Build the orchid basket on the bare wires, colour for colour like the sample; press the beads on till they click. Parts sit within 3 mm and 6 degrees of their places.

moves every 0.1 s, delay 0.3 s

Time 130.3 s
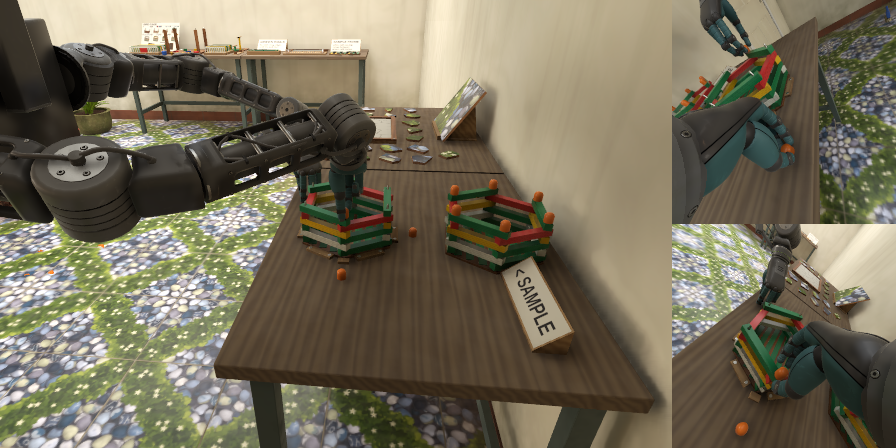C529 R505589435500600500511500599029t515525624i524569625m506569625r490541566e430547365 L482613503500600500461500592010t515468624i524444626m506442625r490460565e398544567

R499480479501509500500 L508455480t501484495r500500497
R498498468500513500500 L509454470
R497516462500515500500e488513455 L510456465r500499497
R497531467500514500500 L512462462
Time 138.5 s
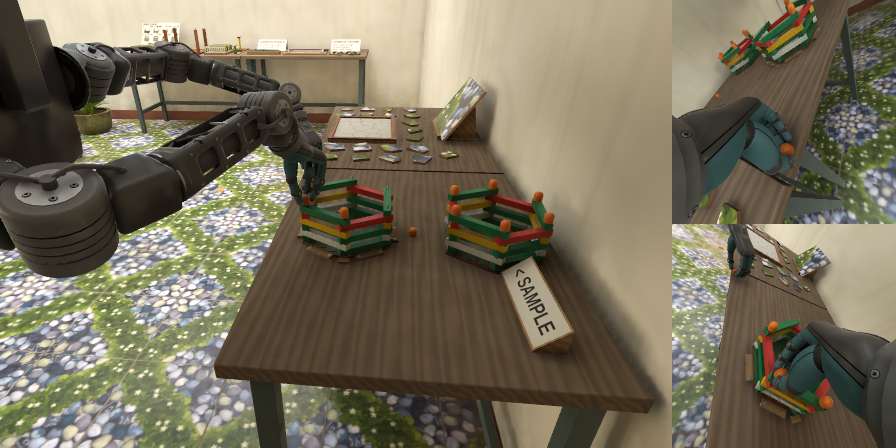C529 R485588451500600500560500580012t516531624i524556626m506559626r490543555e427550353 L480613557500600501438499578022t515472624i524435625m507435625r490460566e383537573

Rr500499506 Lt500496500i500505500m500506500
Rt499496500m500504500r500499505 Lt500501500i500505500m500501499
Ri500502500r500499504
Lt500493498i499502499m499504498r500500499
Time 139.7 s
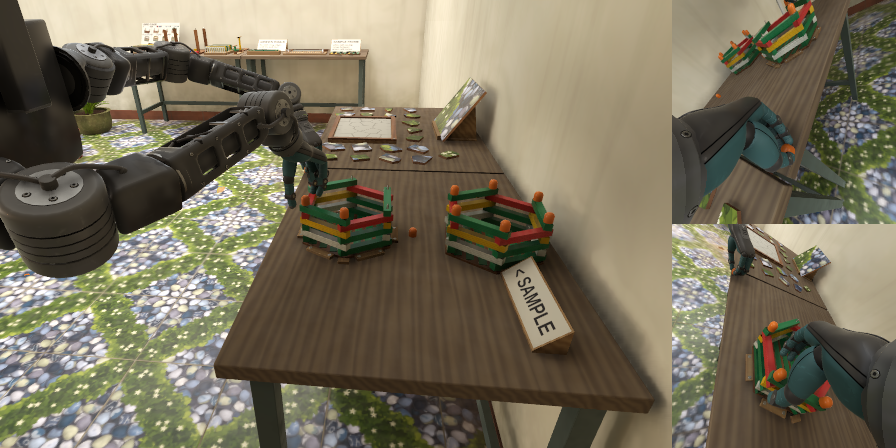C529 R485587451500600500560500580060t515509625i524584625m507584625r490540566e427550353 L480612557500600501438499578010t516468624i524443625m506443626r490459562e383536573

R498496447e485499458 L525483456500485500500r500499497
R498501442e481502456 L527486454500484500500
R499502442e478503457 L528488454499484500500
R499502443 L529487454499484500500r499499499e526505491
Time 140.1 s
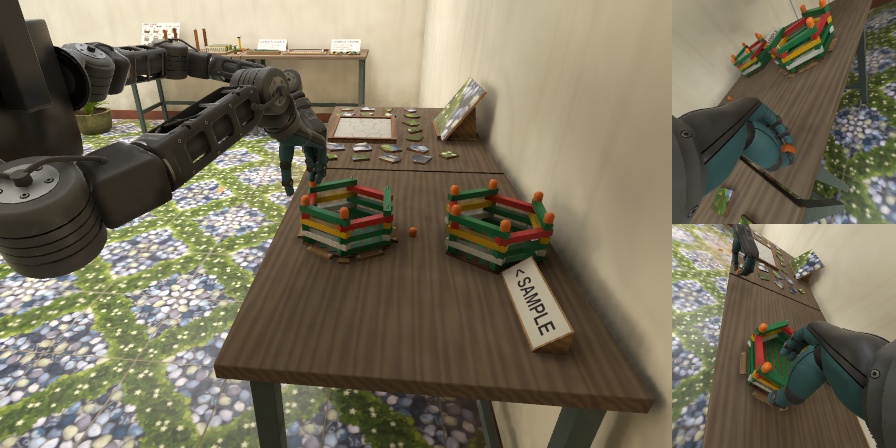C529 R485577441500600500560500580060t515509625i524584625m507584625r490540566e426546345 L485601549500600501430499572010t516468624i524443625m506443625r490459559e383535573

R499503445 L528487454500483500500
R499502452 L528487454500483500500
R499502464 L528488455500483500500
R499501478 L528487455500483499500
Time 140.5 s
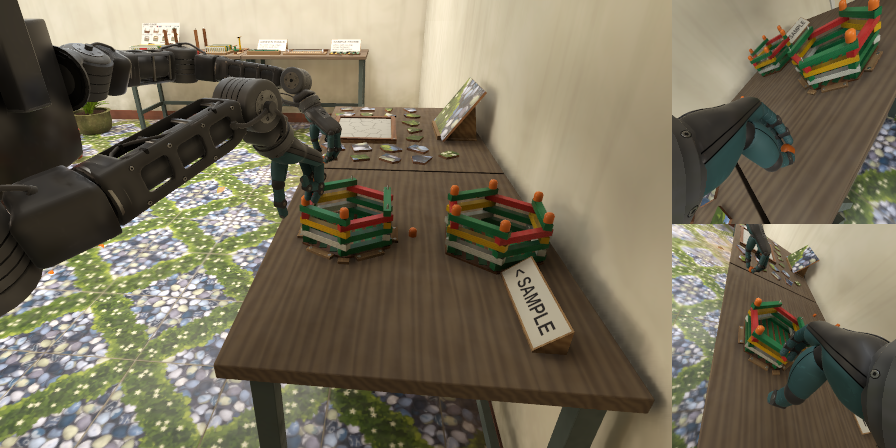C529 R484578418500600500560500580060t515509625i523584625m507584625r490540566e417547328 L496596531499600500416499555010t516468624i524443625m506443625r490458556e392538570

R500500491 L528487455500484499500
R500500498 L528487455500484500500e539502472
L529488454500483500500e541500467
L529487454500483500500
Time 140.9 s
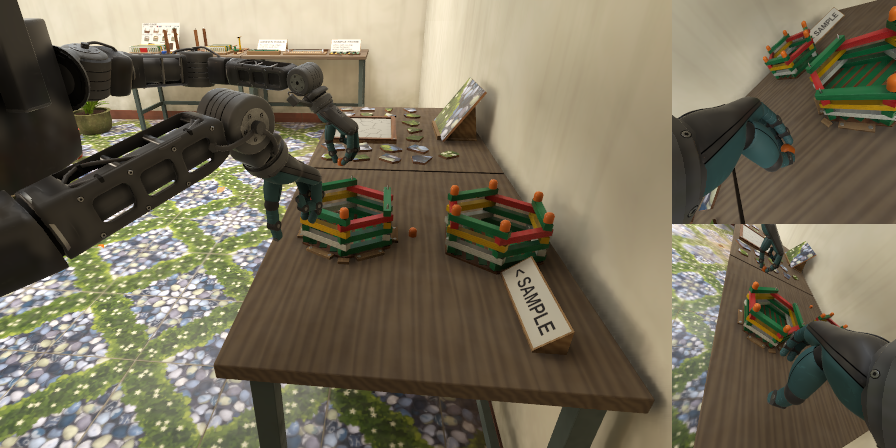C529 R484579403500600500560500580060t515509625i523584625m507584625r490540566e410547318 L508591512499600500406499534010t516468624i524443625m506443625r489458556e405540563

L528489454500484499500
L527490455500484499500t499489497m500507497r500499500
L526493456500484500500t499487496m500508496
L523497462500487500500t499485495i499506498m500509495
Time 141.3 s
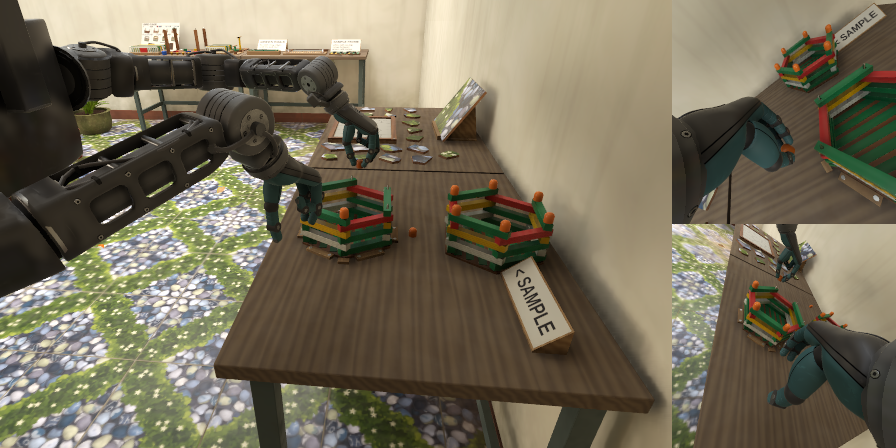C529 R484579402500600500560500580060t515509625i523584625m507584625r490540566e410548318 L519586493499600500401499512010t516468624i524443625m506443625r489458556e422541550

L518501472500490499500t500484495i498507498
L510502484500494499500
L504501494
hold
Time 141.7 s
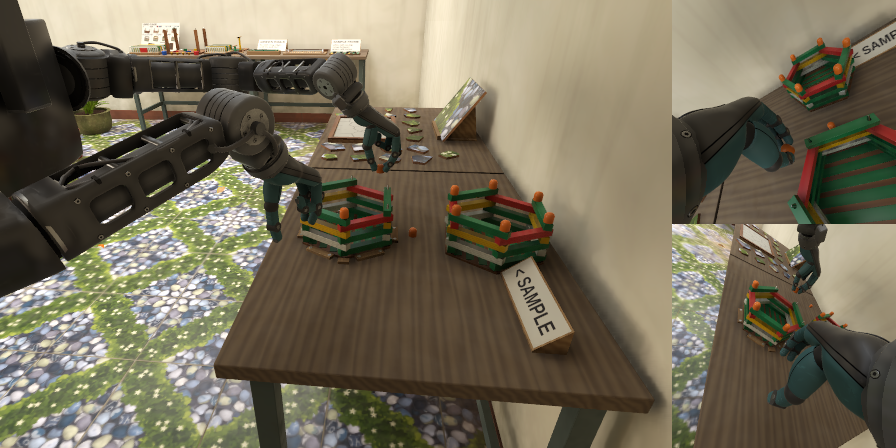C529 R484579402500600500560500580060t515509625i523584625m507584625r490540566e410548318 L530582476499600500400499491010t515468624i524443625m506443625r489457556e435541532

hold
hold
L500504495
L500506491e503499494
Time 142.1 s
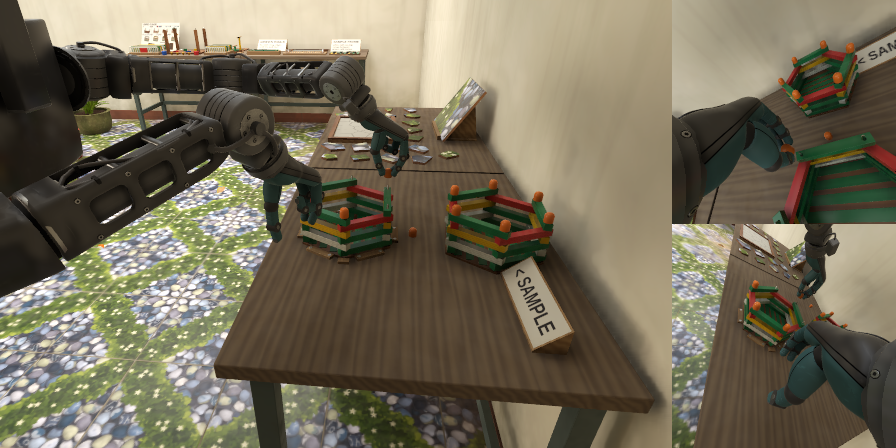C529 R484579402500600500560500580060t515509625i523584625m507584625r490540566e410548318 L533583472500600500401500485010t515468624i523443625m506443625r489457556e438541527

L500507492
L500506497
L500507500
L500506500
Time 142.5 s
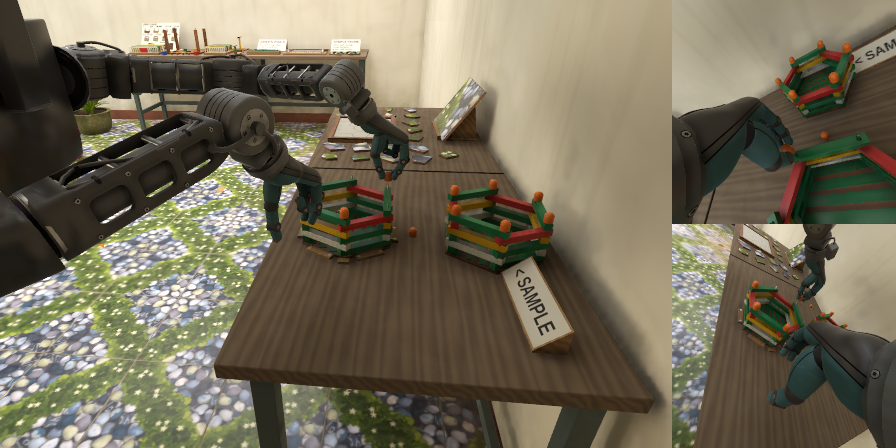C529 R484579402500600500560500580060t515509625i523584625m507584625r490540566e410548318 L533584470500600500401500485010t515468624i523443625m506443625r489457556e438541526

L500505500
L500505500
L500505500
L500505500
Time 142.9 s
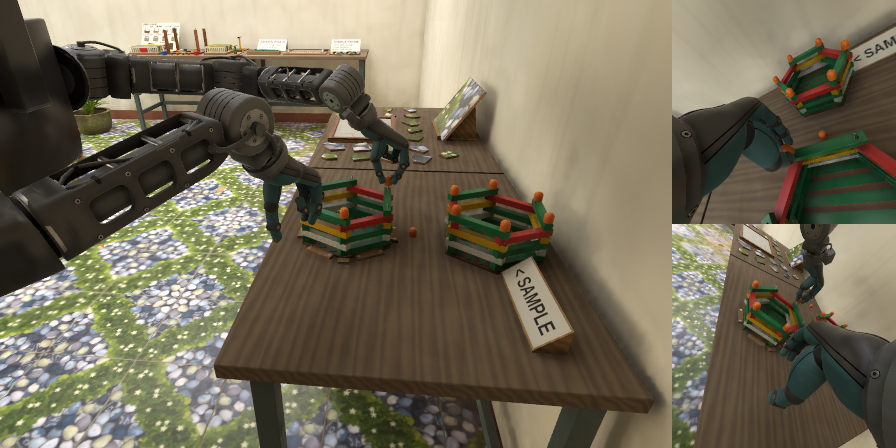C529 R484579402500600500560500580060t515509625i523584625m507584625r490540566e410547318 L533587469500600500401500485010t515468624i523443625m506443625r489457556e438542525

hold
hold
hold
Lt500492498i500503499m500505498
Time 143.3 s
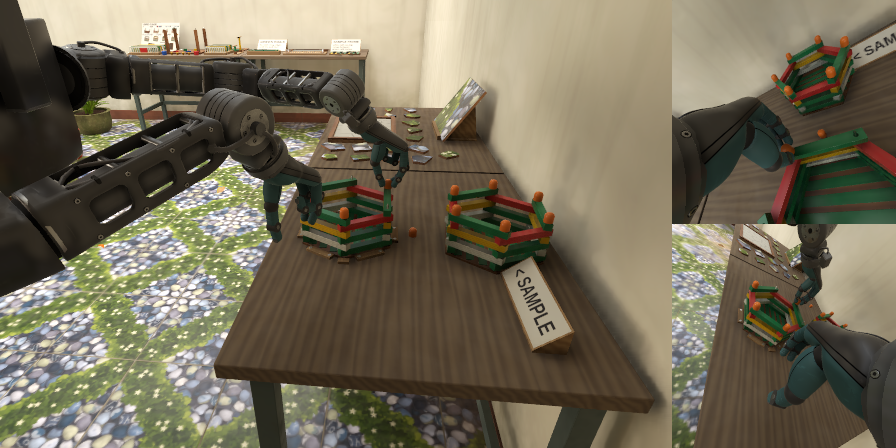C529 R484579402500600500560500580060t515509625i523584625m507584625r490540566e410547318 L533589469500600500401500485010t515468624i523443625m506443625r489457556e438543525

Lt499500500i500501500m500501500
Lt500502500i500498500m500498500
Lt500504500i500496500m500496500
Lt500508500i500488500m500488500r500501502
Lt500508500i500489500m500488500r500502506
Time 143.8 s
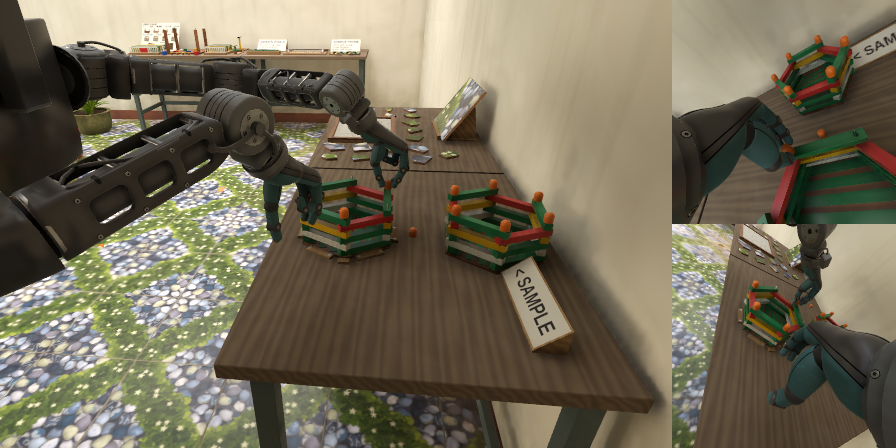C529 R484579402500600500560500580060t515509625i523584625m507584625r490540566e410547318 L533589469500600500401500485010t515469624i523443625m506443625r489457556e438543525

Lt500503500i500492500m500492500r501503507
Lm500498500r501502507
Lr500501504
Lt500499500r500500503
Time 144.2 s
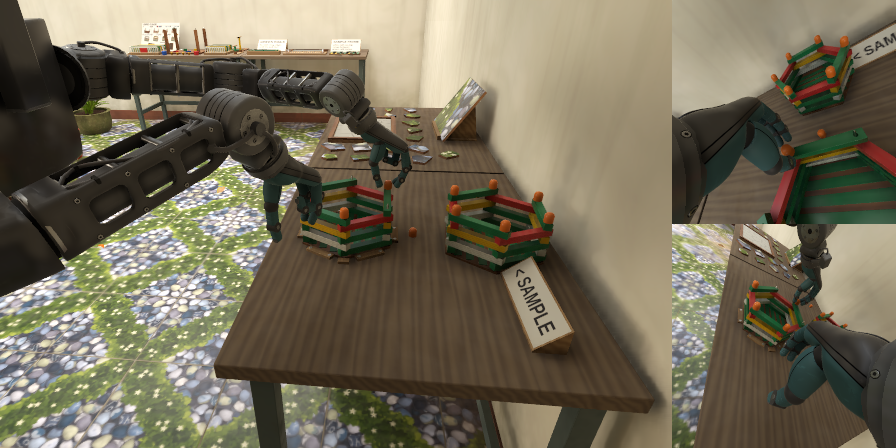C529 R484579402500600500560500580060t515509625i523584625m507584625r490540566e410547318 L533589469500600500401500485028t515476625i523434625m506433625r490458558e438543525

L500492500500499500500
L501479499
L507475494500496500500
L516484487500492500500
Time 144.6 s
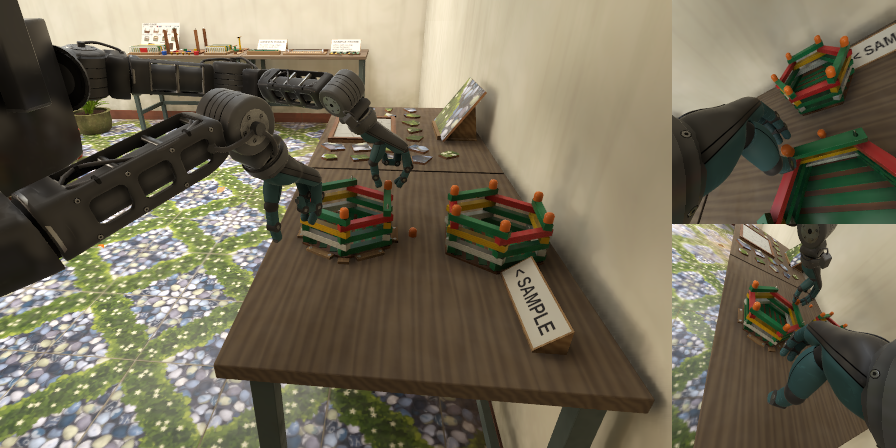C529 R484579402500600500560500580060t515509625i523584625m507584625r490540566e410547318 L533589469500600500401500485030t515476624i523431625m506431625r490460565e438543525

L523501480500488500500
L527516476500486500500
L525529478501486500500
L520539482501489500500
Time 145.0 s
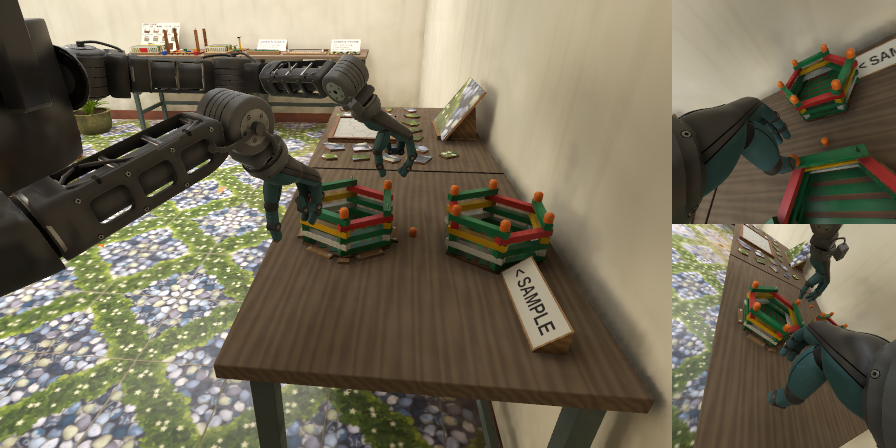C529 R484579402500600500560500580060t515509625i523584625m507584625r490540566e410547318 L536582467500600500402500480030t515476624i523431625m506431625r490460566e440540520

R500500500 L513539489500493500500
L507532495
L503520499500499499500
L501509500
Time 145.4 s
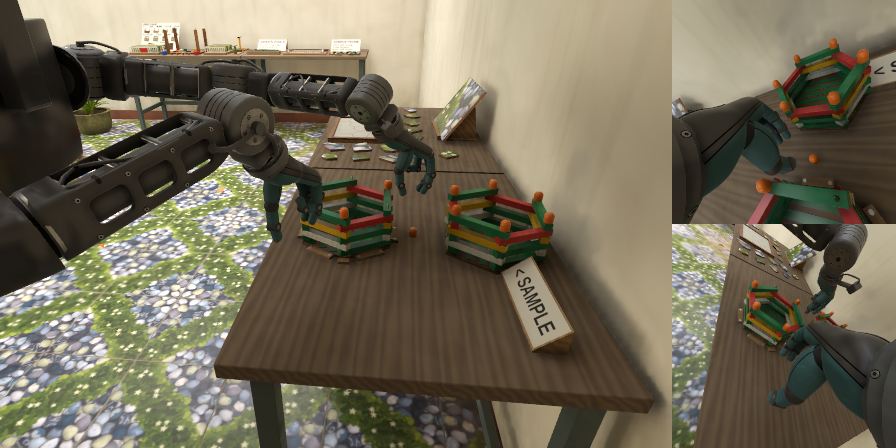C529 R484579402500600500560500580060t515509625i523584625m507584625r490540566e410547318 L545591459499600500407499463030t515476624i523431625m506431625r490460566e444542498

hold
hold
L500512499
L500524499
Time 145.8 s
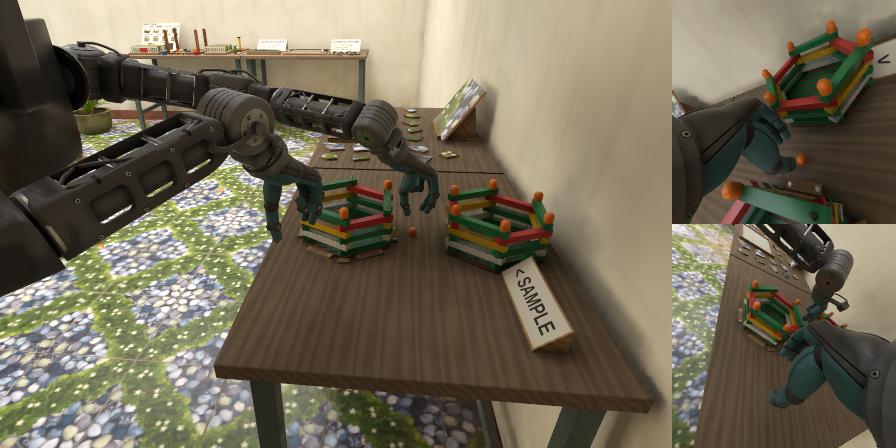C529 R484579402500600500560500580060t515509625i523584625m507584625r490540566e410547318 L547601457500600500408500460030t515476624i523431625m506431625r490460566e444545492

L499530499
L499524499
L500517499
L501511500
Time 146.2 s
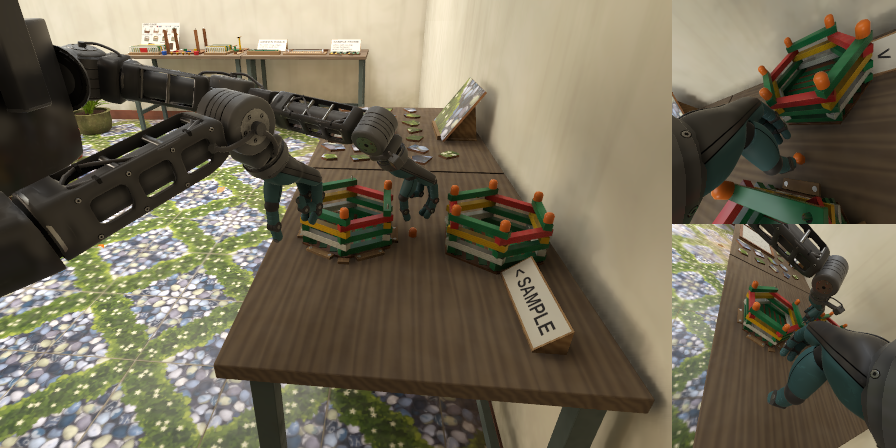C529 R484579402500600500560500580060t515509625i523584625m507584625r490540566e410547318 L547605457500600500408500460030t515476624i523431625m506431625r490460566e444547490

hold
L500502500
hold
L500500500
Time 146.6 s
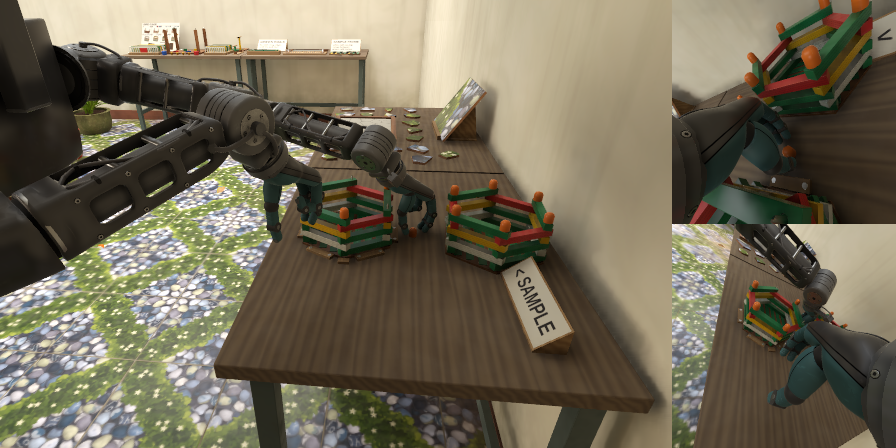C529 R484579402500600500560500580060t515509625i523584625m507584625r490540566e410547318 L547613457500600500408500460030t515476624i523431625m506431625r490460566e443550487

hold
Lt500495500i500505500m500505500
hold
Lt500495500i500505500m500505500
Lt500495500i500505500m500505500
Lt500496500i500505500m500505500
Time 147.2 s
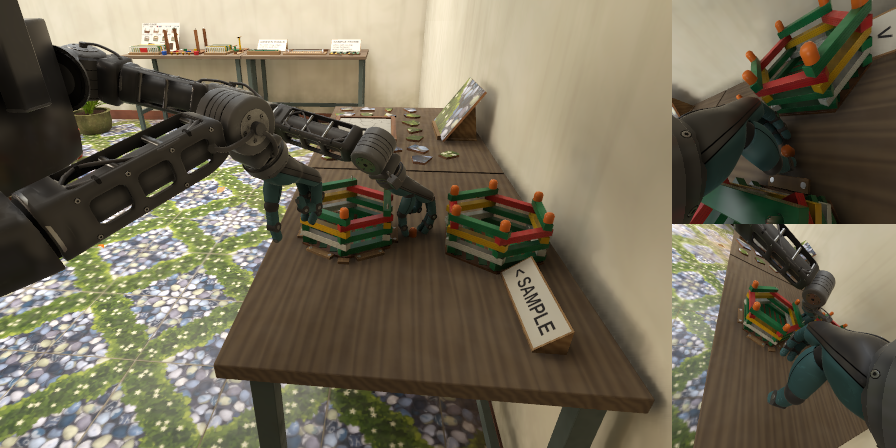C529 R484579402500600500560500580060t515509625i523584625m507584625r490540566e410547318 L547613457500600500408500460030t515476624i523431625m506431625r490460566e443551487

Lt500495500i500505500m500505500
Lt500495500i500505500m500505500
Lt500500499i500506500m500500499
Lt500496499i500502499m500502499
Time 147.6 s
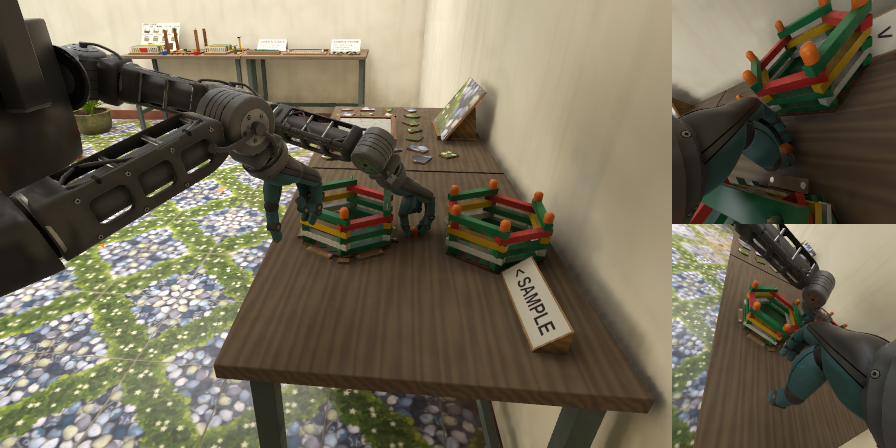C529 R484579402500600500560500580060t515509625i523584625m507584625r490540566e410547318 L547613457500600500408500460015t515469625i524438626m506439625r490460566e443551487

Lt501489496i499504498m500505497r500500498
Lt502482494i499505497m500507497r500500497
Lt502486496i499505498m500506498
L500491500t501488497r500500497e502493506
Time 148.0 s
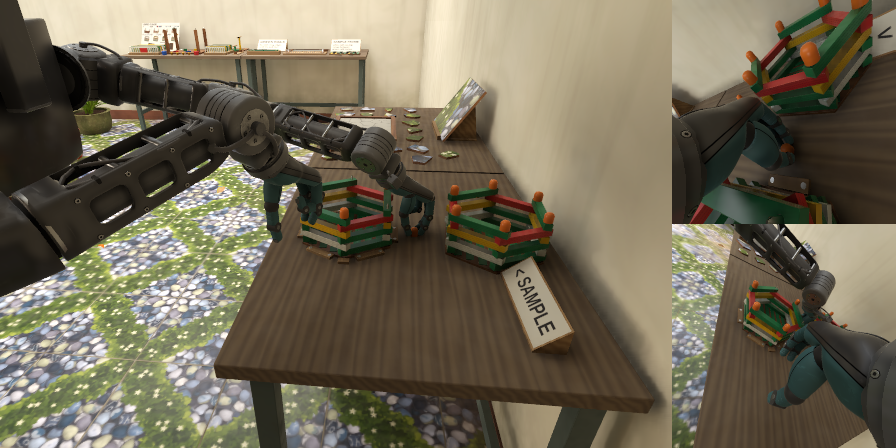C529 R484579402500600500560500580060t515509625i523584625m507584625r490540566e410547318 L547613457500600500408500460012t515469625i524442626m506440625r490460566e443551487

L500476500t501489497r500500497
L499459502t501488496i498506498m500507497
L496449504r500500497
L490447509
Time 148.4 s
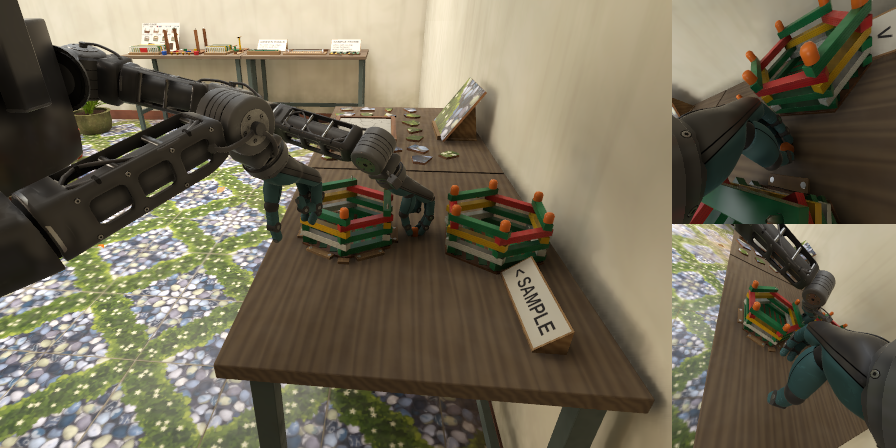C529 R484579402500600500560500580060t515509625i523584625m507584625r490540566e410547318 L547613457500600500408500460010t515466624i524441625m506441625r490460563e443550488

L482450515r500499497
L473459523t501486496i499507498m499507497e494485553
L465468529t501484495i499508497m499508496r500499498
L460482534r500499498
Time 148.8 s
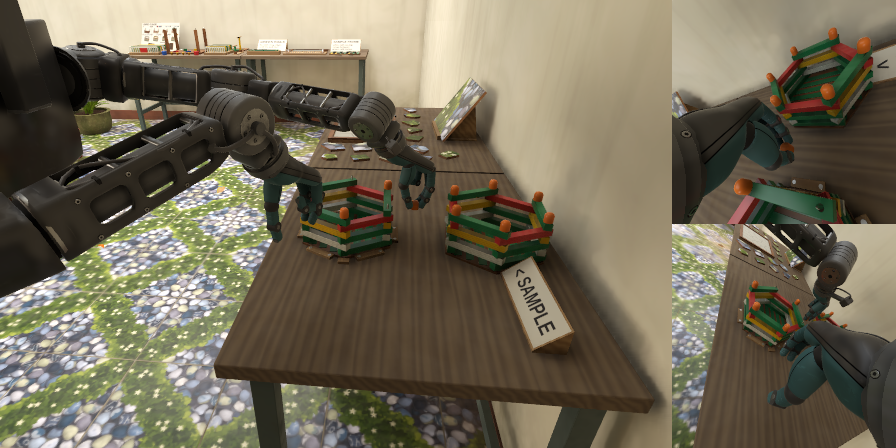C529 R484579402500600500560500580060t515509625i523584625m507584625r490540566e410548318 L545594458500600500408500460010t515466624i523441625m507441625r490460559e444543498

L457494536i498509497
L457503537i498508497r500499499
L458507536e473502550
L464508530
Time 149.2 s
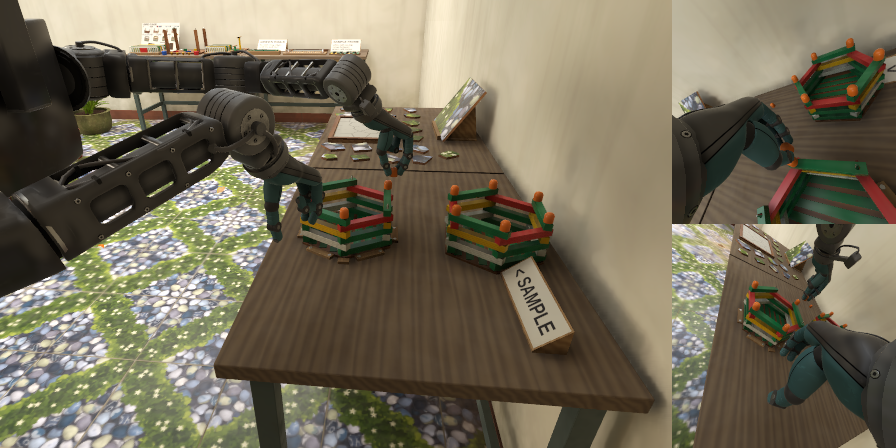C529 R484579402500600500560500580060t515509625i523584625m507584625r490540566e410548318 L533580469501600500408501460009t515466624i524442625m506441625r490458557e441539520

L473509523
L484507513
hold
L499501501500500500500
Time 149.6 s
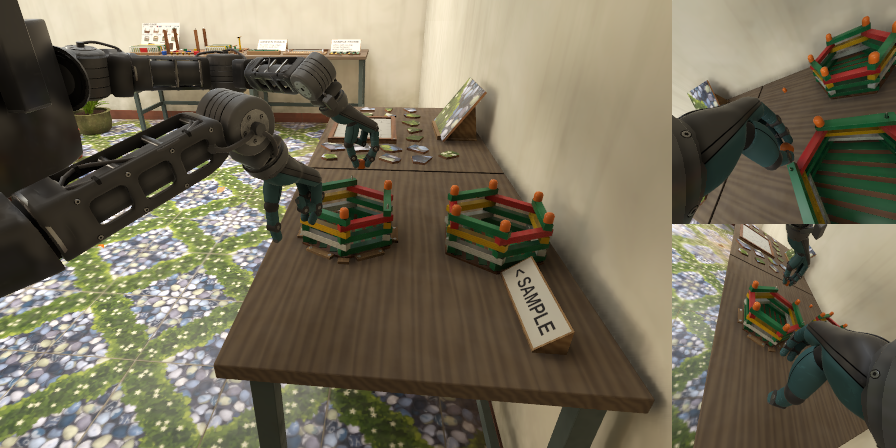C529 R484579402500600500560500580060t515509625i523584625m507584625r490540566e410548318 L516582483501600500408501460009t515466624i523442625m506441625r490457556e430540540

hold
hold
L501502497
L502505494
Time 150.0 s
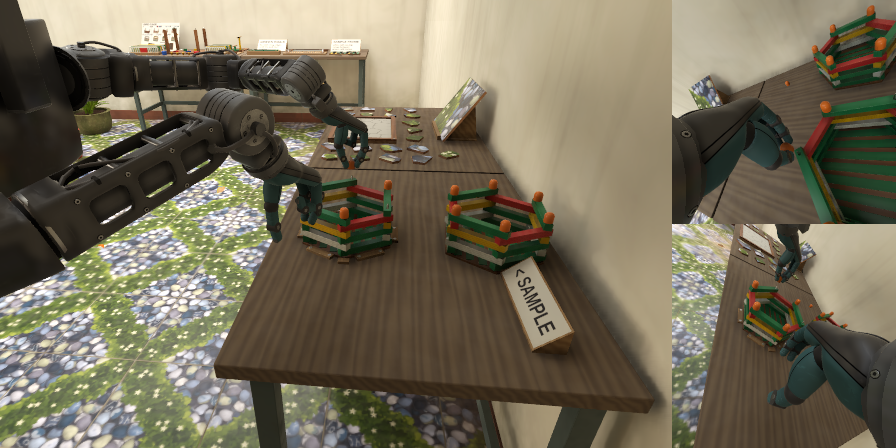C529 R484579402500600500560500580060t515509625i523584625m507584625r490540566e410548318 L512583486500600500408500460009t515466624i523442625m506441625r490457556e427540544

L501507494
L500507498
L500506500
L500505500
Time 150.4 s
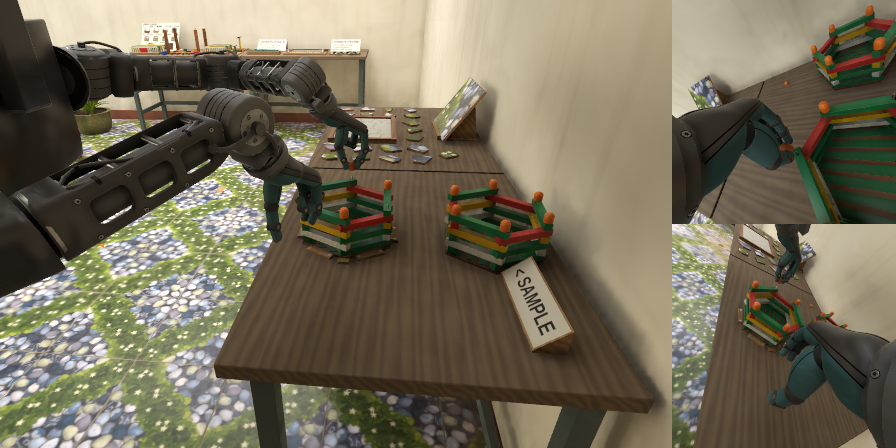C529 R484579402500600500560500580060t515509625i523584625m507584625r490540566e410548318 L512584485500600500408500460009t515466624i523442625m506441625r490457556e428541544

L501505500
L500505500
L500505500
L500504500
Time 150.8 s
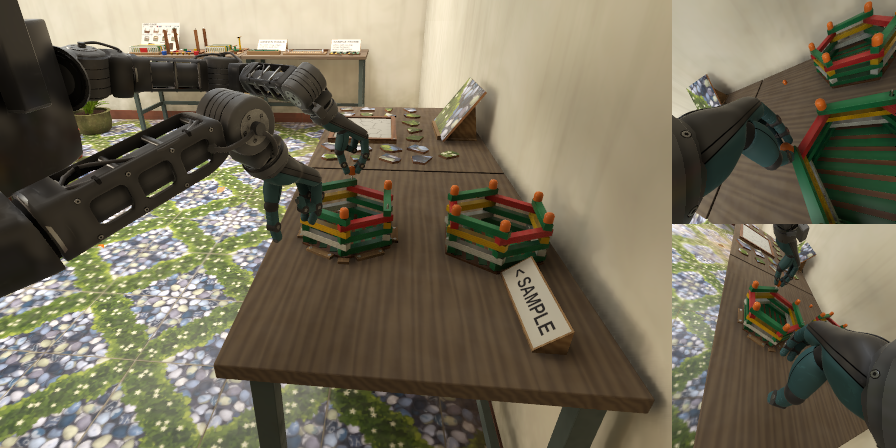C529 R484579402500600500560500580060t515509625i523584625m507584625r490540566e410548318 L512587484500600500408500460009t515466624i523442625m506441625r490457556e428542543

L500503500
hold
hold
hold
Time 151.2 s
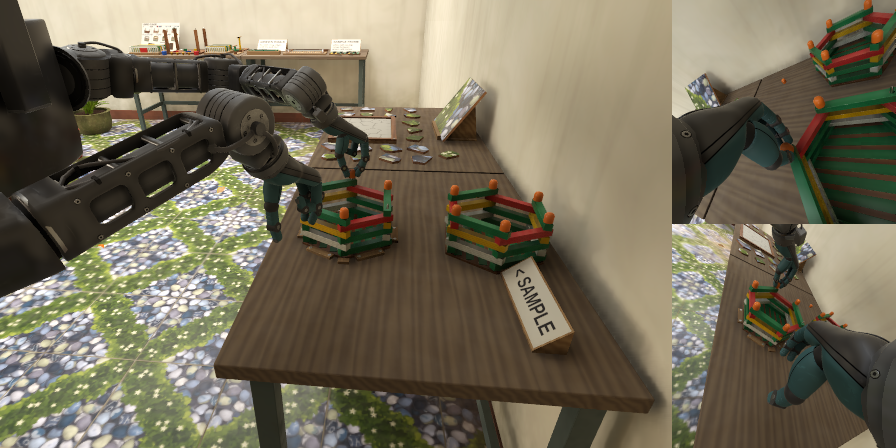C529 R484579402500600500560500580060t515509625i523584625m507584625r490540566e410548318 L512589484500600500408500460009t515466624i523442625m506441625r490457556e428543543

Lt500492498i499504499m500504499
Lt501500500i500501500m500501500
Lt500502500i500498500m500498500
Lt500504500i500496500m500496500
Lt500507500i500491500m500491500r500501502
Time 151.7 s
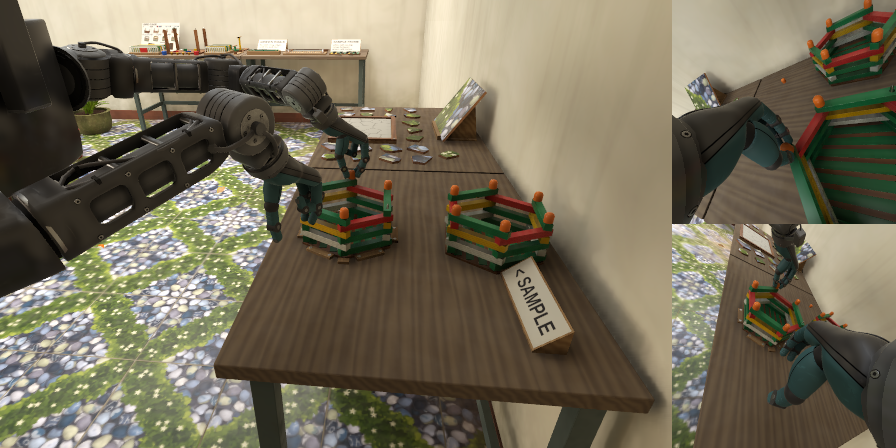C529 R484579402500600500560500580060t515509625i523584625m507584625r490540566e410548318 L512589484500600500408500460010t515467624i523441625m506441625r490457556e428543543

Lt500507500i500491500m500491500r500501505
Lt500504500i500495500m500495500r500503506
Lr500502506
Lr500501505
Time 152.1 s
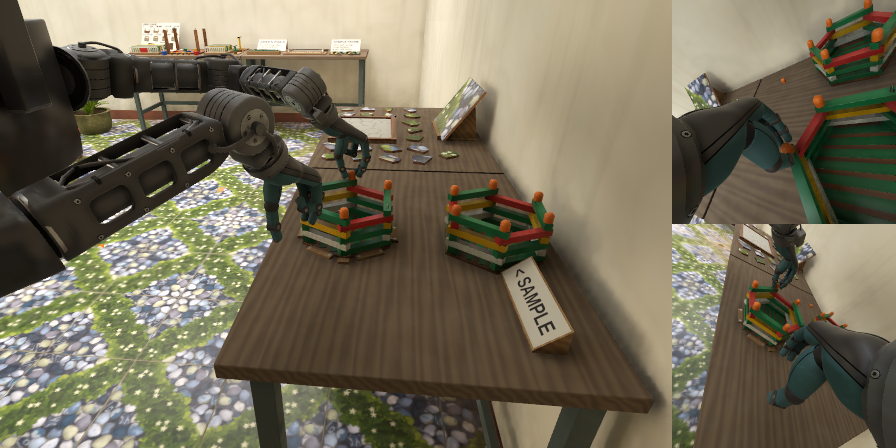C529 R484579402500600500560500580060t515509625i523584625m507584625r490540566e410548318 L512589484500600500408500460018t515471625i524437625m506437625r490458556e428543543

Lr500500504
L500494500
L500482500
L500475500
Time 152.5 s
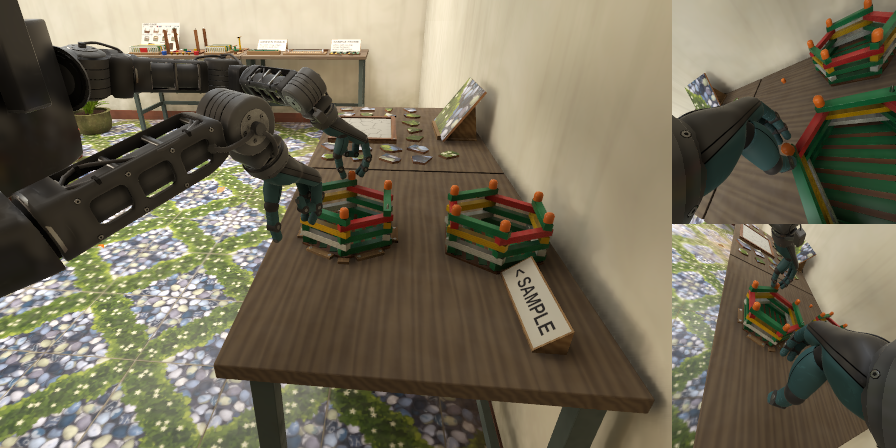C529 R484579402500600500560500580060t515509625i523584625m507584625r490540566e410548318 L512589484500600500408500460028t515475625i524432625m506432625r490460564e428543543

L501476500
L500484500
hold
hold
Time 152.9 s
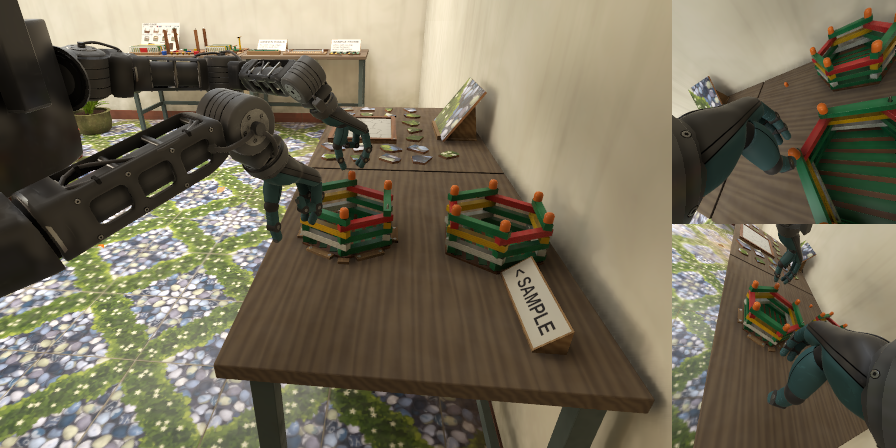C529 R484579402500600500560500580060t515509625i523584625m507584625r490540566e410548318 L512582484500600500408500460028t515475625i524432625m506432625r490460566e428541543

L500500500
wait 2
B500502495
B500506487
B500510476
B500514466
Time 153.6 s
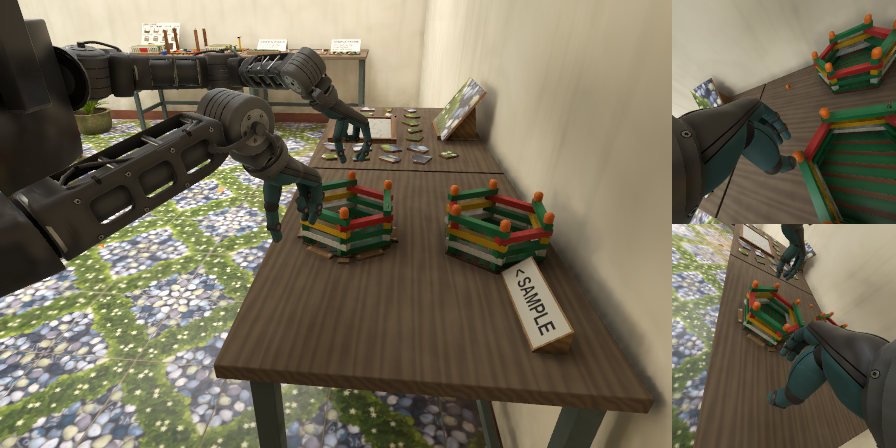C529 R484579402500600500560500580060t515509625i523584625m507584625r490540566e410548318 L512579484500600500408500460028t515475625i524432625m506432625r490460566e428540543

B499519456
B498523447
B497527439
B496530433
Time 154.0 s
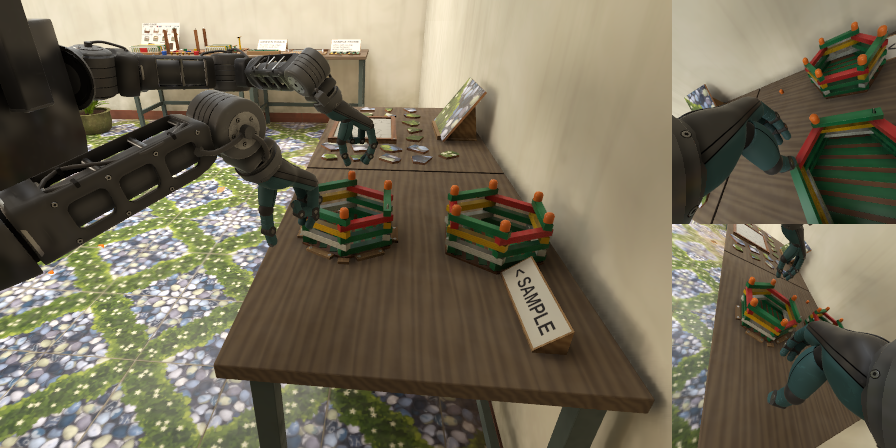C529 R483579398500600500564500576060t515509625i523584625m507584625r490540566e404548318 L515579478500600500406500465028t515475625i524432625m506432625r490460566e435540541

B495533427
B492535421
B489536417
B487537414
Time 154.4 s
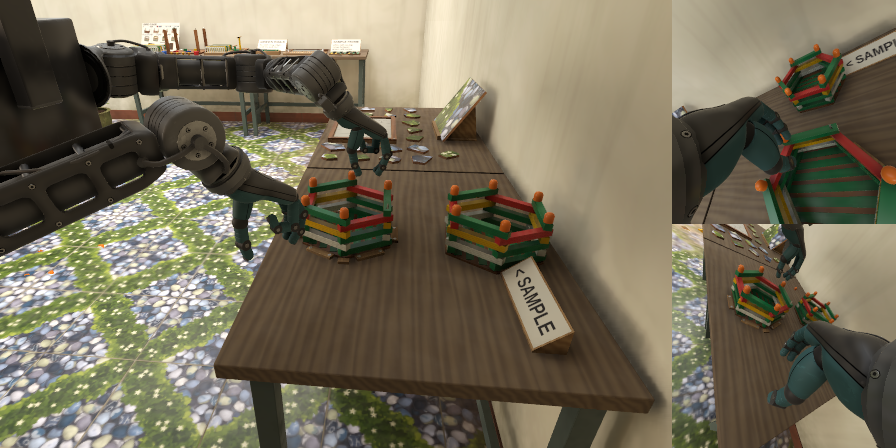C529 R475579386500600500576500565060t515509625i523584625m507584625r490540566e384548321 L521579460500600500402500481028t515475625i524432625m506432625r490460566e452540536

B485538413
B482537413
B480535414
B479533416
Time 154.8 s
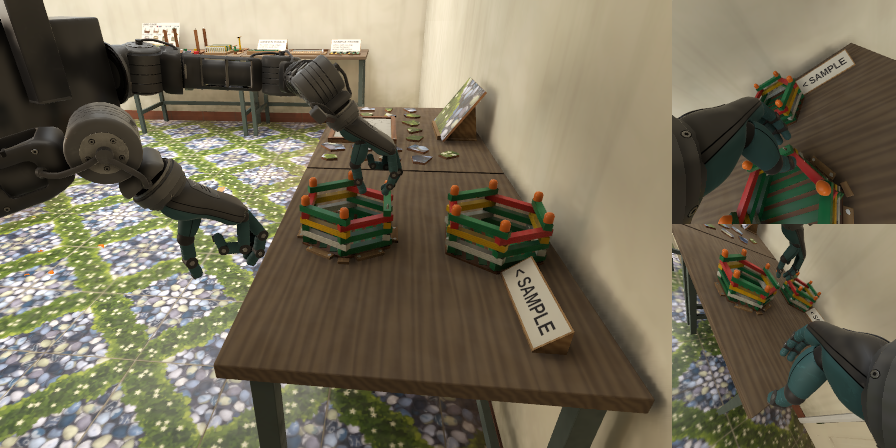C529 R460579374500600500589500546060t515509625i523584625m507584625r490540566e356548331 L521579436500600500400500504028t515475625i524432625m506432625r490460566e471540525

B478530419
B477526424
B478522430
B480519437
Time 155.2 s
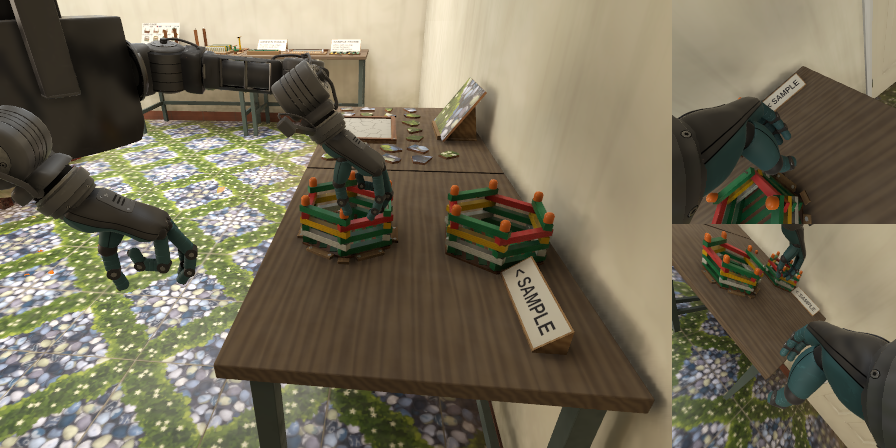C529 R437579366500600500597500523060t515509625i523584625m507584625r490540566e326548349 L512579411500600500404500528028t515475625i524432625m506432625r490460566e485540510

B482516444
B485513453
B487509462
B490506472
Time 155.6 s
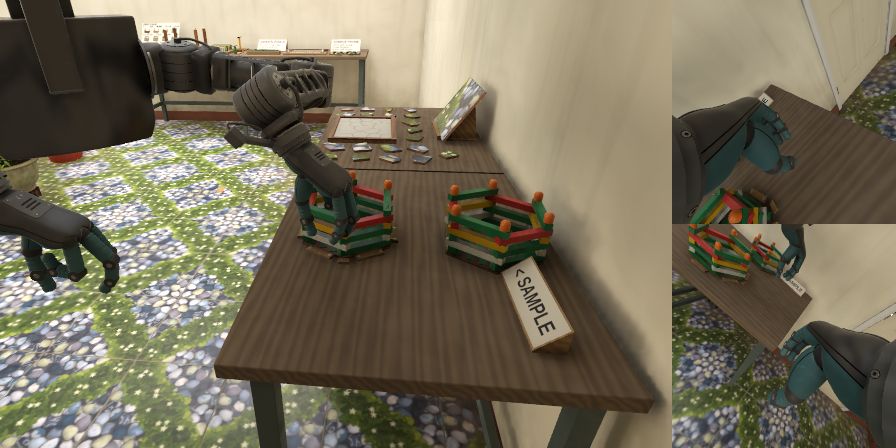C529 R414579364500600500600500503060t515509625i523584625m507584625r490540566e302548370 L496579394500600500412500547028t515475625i524432625m506432625r490460566e490540496

B494504482
hold
hold
hold
